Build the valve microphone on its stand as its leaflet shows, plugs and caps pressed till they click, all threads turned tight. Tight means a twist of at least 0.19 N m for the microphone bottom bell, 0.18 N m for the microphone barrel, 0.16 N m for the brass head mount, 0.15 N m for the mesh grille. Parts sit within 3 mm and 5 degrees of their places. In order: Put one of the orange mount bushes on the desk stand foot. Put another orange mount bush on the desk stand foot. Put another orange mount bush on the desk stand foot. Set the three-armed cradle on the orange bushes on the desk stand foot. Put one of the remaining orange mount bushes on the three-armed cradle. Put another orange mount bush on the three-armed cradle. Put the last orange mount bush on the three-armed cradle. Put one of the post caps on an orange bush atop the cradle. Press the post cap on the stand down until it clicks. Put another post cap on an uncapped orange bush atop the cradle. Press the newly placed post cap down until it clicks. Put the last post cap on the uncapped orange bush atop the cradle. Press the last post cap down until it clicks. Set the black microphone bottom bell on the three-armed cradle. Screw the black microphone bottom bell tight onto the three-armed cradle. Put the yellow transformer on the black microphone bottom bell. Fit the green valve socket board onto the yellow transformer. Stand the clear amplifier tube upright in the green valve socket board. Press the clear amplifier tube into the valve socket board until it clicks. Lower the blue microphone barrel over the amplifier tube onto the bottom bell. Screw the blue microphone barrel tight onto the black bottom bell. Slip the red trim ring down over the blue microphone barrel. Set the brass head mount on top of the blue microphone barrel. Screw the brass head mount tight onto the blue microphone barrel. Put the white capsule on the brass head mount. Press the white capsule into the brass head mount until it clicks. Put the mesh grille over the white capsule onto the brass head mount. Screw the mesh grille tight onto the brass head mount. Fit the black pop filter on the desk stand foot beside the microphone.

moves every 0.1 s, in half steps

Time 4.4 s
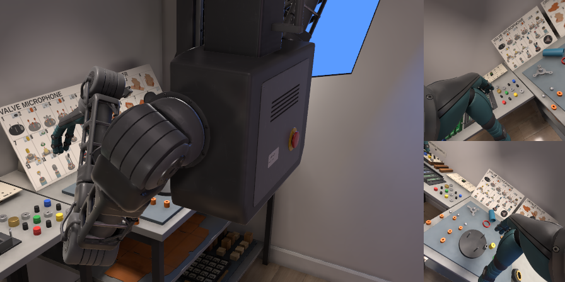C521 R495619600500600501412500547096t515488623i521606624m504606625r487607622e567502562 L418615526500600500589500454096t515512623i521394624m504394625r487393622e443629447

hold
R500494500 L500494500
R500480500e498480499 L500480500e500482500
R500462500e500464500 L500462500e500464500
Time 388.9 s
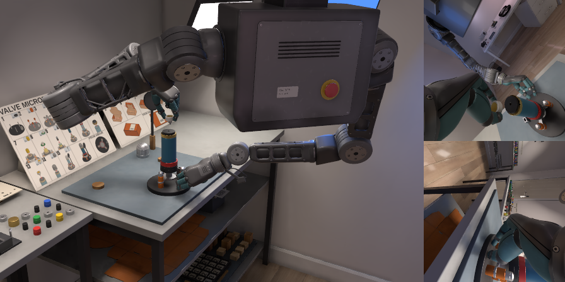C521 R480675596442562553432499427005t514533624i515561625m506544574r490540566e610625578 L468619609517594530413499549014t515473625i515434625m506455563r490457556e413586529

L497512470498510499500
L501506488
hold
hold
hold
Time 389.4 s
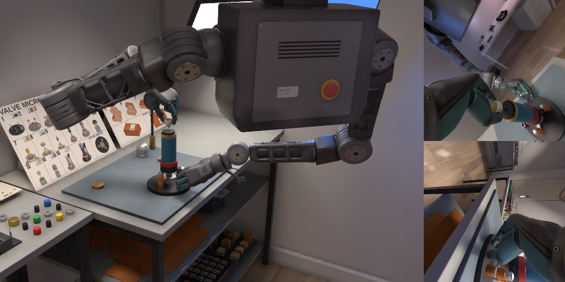C521 R480675596442562553432499427005t514533624i515561625m506544574r490540566e610626578 L467620607518594529414500552014t515473625i515434625m506455563r490457556e412585526

hold
hold
hold
Ri503488496
hold
hold
hold
hold
Rt508505499
hold
Ri503487496
hold
Ri502487496
hold
hold
hold
hold
hold
Rt508504499
hold
hold
hold
hold
hold
Rt508505499
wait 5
L503506500499500504500
L501512498500500507500
L501514498498500506500
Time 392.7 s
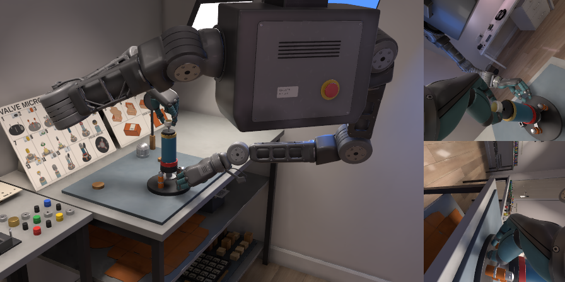C521 R480675596442562553432499427005t514532624i515561625m506544574r490540566e610626578 L467621607515595529414498551014t515473625i515434625m506455563r490457556e412585526

L501516498499500504500
L503516500
L503516500
hold
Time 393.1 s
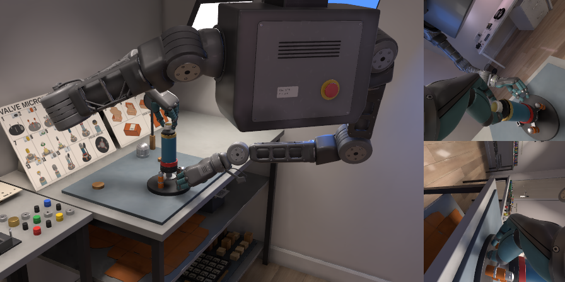C521 R480675596442562553432499427005t514532624i515561625m506544574r490540566e610626578 L467624607514595529414497552014t515473625i515434625m506455563r490457556e412586526

hold
hold
hold
Lt501492498i501507498
Lt500498500i500502500
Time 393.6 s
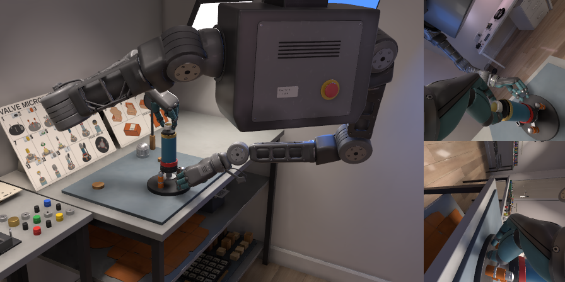C521 R480675596442562553432499427005t514532624i515561625m506544574r490540566e610626578 L467624607514595529414497552014t515473624i515434625m506455563r490457556e412586526

Lt500502500i500499500
Lt500504500i500497500
Lt500506500i500494500m500500501r500500501
Rt508506499 Lm500501505r500502505
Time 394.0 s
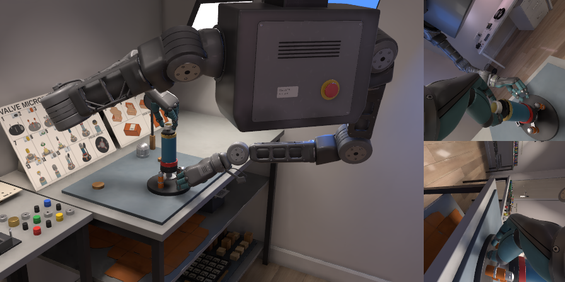C521 R480675596442562553432499427005t514532624i515561625m506544574r490540566e610626578 L467624607513595529414497552020t515477625i515430625m506455563r490457556e412586526

Ri503487497 Lt500502500i500497500m500502507r500502506
Lm500501507r500502506
L503500500496500502500m500500505r500500505
L503494502485500507500m500500502r500500503
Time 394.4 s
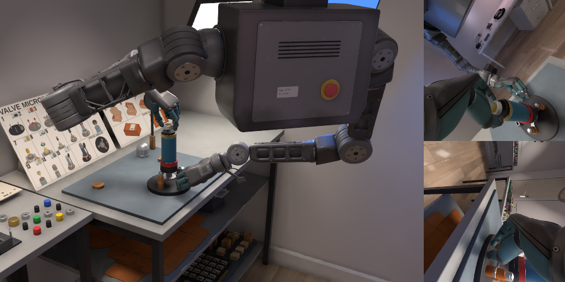C521 R480674595442562553432499427005t514532625i516560626m506544574r490540566e610625579 L467624607513595528414497551023t515479625i515427625m506457572r490460564e412586526

L505488506473500513500m500500502r500500502
Ri502488496 L507482507468500517500m500500502
L507484507468500517500
Ri503489496 L505488506473500513500
